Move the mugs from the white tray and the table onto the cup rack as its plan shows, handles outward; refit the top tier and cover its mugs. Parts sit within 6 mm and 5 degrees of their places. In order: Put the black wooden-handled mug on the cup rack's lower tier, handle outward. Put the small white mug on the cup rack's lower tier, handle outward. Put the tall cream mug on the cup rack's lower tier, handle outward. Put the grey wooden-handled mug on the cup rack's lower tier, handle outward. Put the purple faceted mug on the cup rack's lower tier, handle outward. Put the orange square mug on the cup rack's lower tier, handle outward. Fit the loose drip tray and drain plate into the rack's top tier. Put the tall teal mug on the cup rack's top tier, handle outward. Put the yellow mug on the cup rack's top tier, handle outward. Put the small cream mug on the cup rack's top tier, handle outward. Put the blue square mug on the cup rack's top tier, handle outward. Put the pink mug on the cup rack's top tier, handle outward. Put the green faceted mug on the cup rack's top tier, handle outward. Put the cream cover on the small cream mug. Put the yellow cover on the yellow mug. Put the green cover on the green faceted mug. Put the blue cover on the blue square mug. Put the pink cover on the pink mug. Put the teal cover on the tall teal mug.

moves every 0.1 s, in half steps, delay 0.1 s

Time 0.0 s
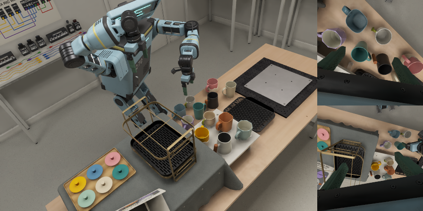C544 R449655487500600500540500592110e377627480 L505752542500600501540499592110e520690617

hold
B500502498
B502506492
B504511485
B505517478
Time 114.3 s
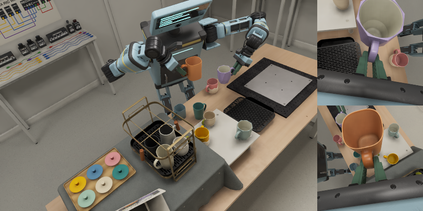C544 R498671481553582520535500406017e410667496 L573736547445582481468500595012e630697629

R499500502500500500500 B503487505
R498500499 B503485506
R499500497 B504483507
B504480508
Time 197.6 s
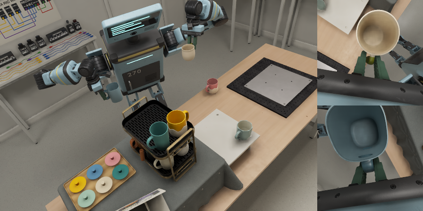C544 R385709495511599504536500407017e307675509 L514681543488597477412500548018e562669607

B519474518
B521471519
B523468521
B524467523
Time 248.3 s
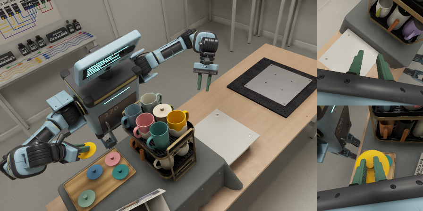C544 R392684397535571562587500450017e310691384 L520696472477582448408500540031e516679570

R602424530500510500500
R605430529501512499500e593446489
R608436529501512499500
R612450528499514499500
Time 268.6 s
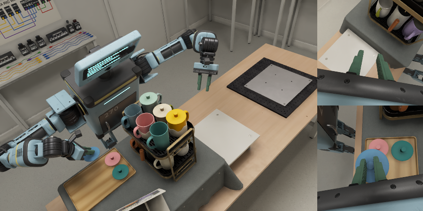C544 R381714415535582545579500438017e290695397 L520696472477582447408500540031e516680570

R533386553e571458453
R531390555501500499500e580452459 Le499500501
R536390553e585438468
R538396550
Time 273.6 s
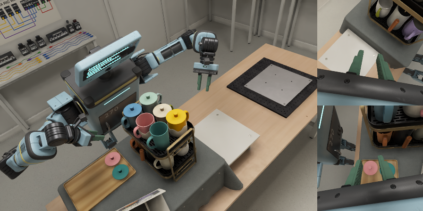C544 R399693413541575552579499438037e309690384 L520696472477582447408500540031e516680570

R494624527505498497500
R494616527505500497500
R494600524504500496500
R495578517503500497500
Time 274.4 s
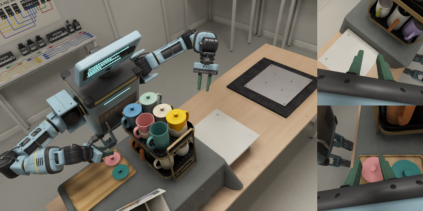C544 R396732422543571556579500439040e296700392 L520696472477582447408500540031e516680570

R500500500
hold
R500506500
R500514500
R500526500
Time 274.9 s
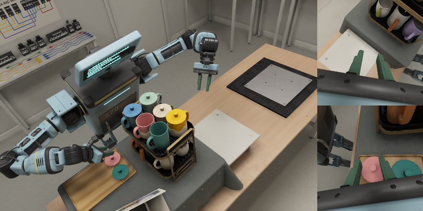C544 R396732422543571556579500439040e296700392 L520696472477582447408500540031e516680570

R500538500
R500544500
R500538500e500498500
R499530501e499498501
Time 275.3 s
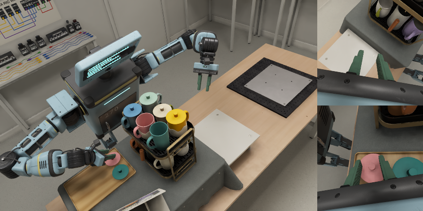C544 R396740422543571556579500439040e296702392 L520696472477582447408500540031e516680570

R499518499
R500512500
R500504500
hold
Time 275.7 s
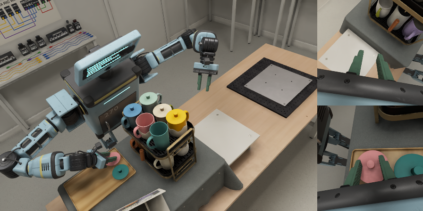C544 R396745422543571556579500439040e296702392 L520696472477582447408500540031e516679570

R500498500500500500460
hold
hold
hold
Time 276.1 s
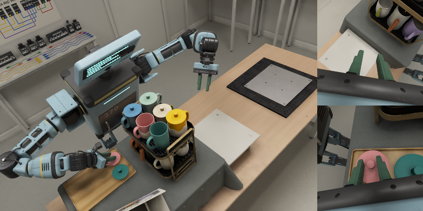C544 R396744422543571556579500439021e296702392 L520696472477582447408500540031e516679570

hold
hold
R500494500
R500484500
R501464499
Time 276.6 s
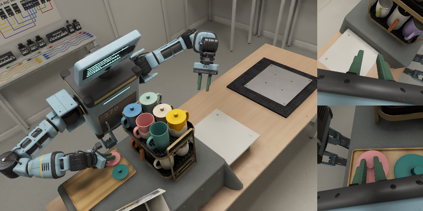C544 R396744422543571556579500439017e296702392 L520696472477582447408500540031e516679571

R502442494
R506418487
R512398481
R515388474
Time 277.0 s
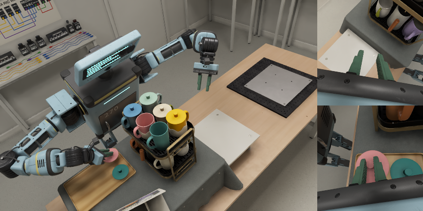C544 R397732420543571555579500439017e297700391 L520696472477582447408500540031e516679570

R519382469e538474475
R519380466501502501500
R521378465
R521380465
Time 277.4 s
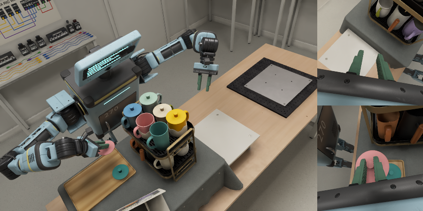C544 R400706414543571555579500438017e305694386 L520697472477582448408500540031e516680570

R522380466
R528388471e568452481
R540398479e573448484
R559416494e581450487
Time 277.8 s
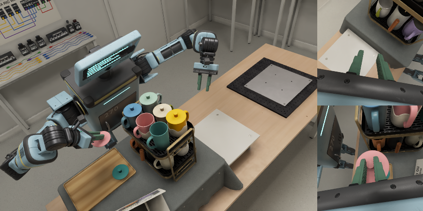C544 R405680407543571556579501438017e319686381 L520696472477582448408500540031e516679570

R577436507e592456493
R599454521e598456499
R614470532
R618476536497502500500
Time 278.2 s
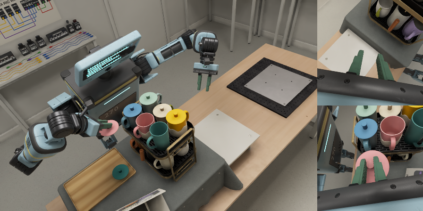C544 R421665408543571556579501439017e339676380 L520696472477582448408500540031e516680570

R615480536
R602490532
R582504525
R556518515
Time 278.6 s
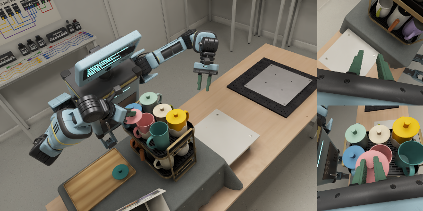C544 R445661415542572555579501438017e361668384 L520696472477582448408500540031e516680570

R532526510
R513524504
R503518500e490504496
Re491502498
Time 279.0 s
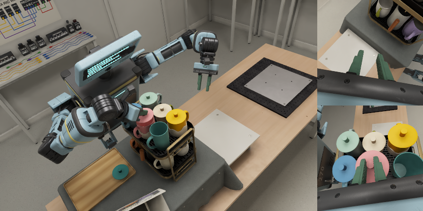C544 R454665418543572555578501438017e367670385 L520696472477582448408500540031e516680570

R499502501
hold
hold
hold
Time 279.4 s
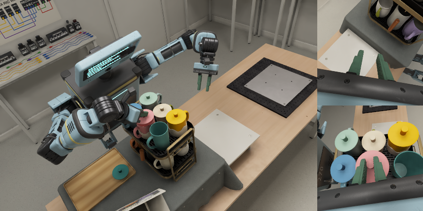C544 R454667418543571555578500438017e366670384 L520696472477582447408500540031e516680570

hold
R501506499
R501512499500498500500
R501516499
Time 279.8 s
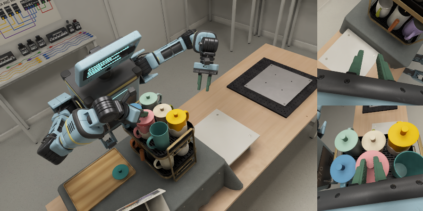C544 R454668418543571555579501438017e366671384 L520696472477582447408500540031e516680570

R499518499
R499514499499500499500
R500510500
R500506500
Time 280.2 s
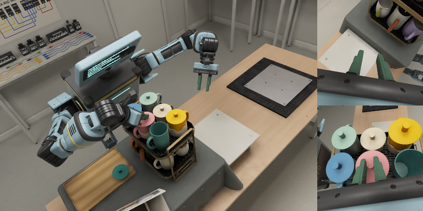C544 R454671418543572555579500439017e366672383 L520696472477582448408500540031e516680570

hold
hold
R501500499500500500517
hold
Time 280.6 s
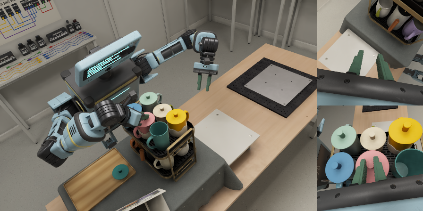C544 R454671418543571555579500439018e365673383 L520696472477582447408500540031e516680570

R500500500
hold
hold
R499494499
R497486497
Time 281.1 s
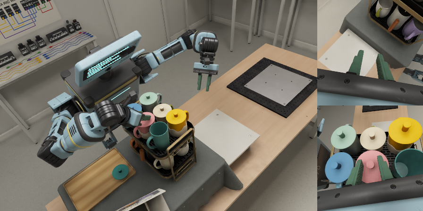C544 R454671417543571555579500439034e365673383 L520696472477582447408500540031e516680570

R493470493
R484460488499498501500
R465462482497494503500
R445478478496488504503
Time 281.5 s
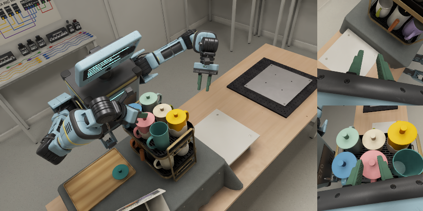C544 R451664416542572555580500440034e366670384 L520696472477582447408500540031e516680570

R423508472495484503500
R411538471493480505500e438522479
R415570472492480506500
R425592479493482505500
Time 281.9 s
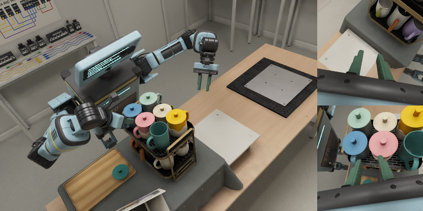C544 R434669410533576556587499450037e357671382 L520696472477582447408500540031e516680570

R442610483495486503500
R454618486496488504503
R455624487496488504500e442556493
R457624488496490502500
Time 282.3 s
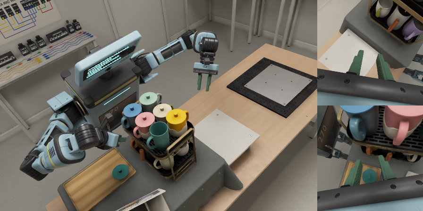C544 R422693406525579556591500459040e343685377 L520696472477582447408500540031e516680570

R458624487496490502500
R458624487497490503500
R464608489496492502500
R468594490496492502500
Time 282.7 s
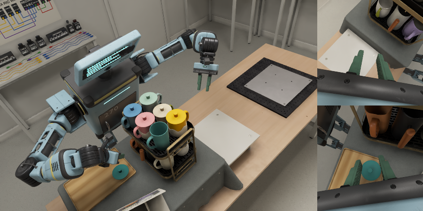C544 R413720403520581555594500466040e330697378 L520696472477582447408500540031e516679571

R477564493
R486540495499496501500e483506504
R494518498
hold
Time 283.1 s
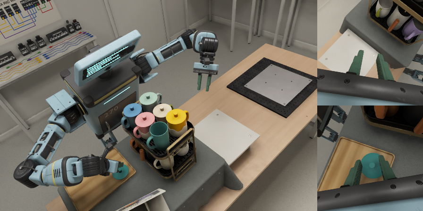C544 R409732402517582555595500470040e325702379 L520696472477582447408500540031e516679571

hold
R500510500
R500520503
R500534503
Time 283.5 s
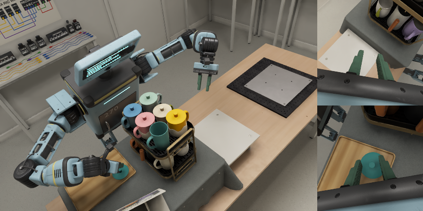C544 R409734402517582555595500469040e324702379 L520696472477582447408500540031e516679571

R499542501500502500500
R500542500
R500534500
R500524500
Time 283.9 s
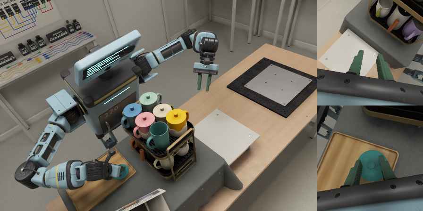C544 R409742402518582554595500469040e323705379 L520696472477582447408500540031e516679570

R500514500
R500506500
hold
hold
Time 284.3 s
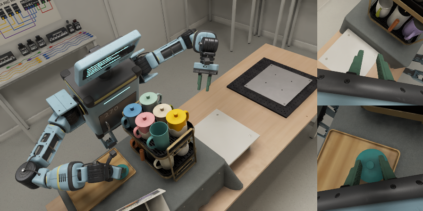C544 R409745402518582554595500469040e323706380 L520696472477582447408500540031e516679570

R500500500500500500460
hold
hold
hold
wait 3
